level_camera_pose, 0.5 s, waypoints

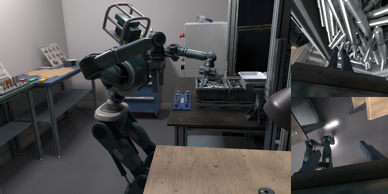R 45 312 1135, 0 100 0, -27 0 -96, 110. L 381 473 1730, -34 80 -49, 91 14 -40, 11. Base. Camera 1410, -1 30 95, 100 4 0
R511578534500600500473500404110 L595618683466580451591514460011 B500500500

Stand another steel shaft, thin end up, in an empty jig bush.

L600601683473593476556495417000
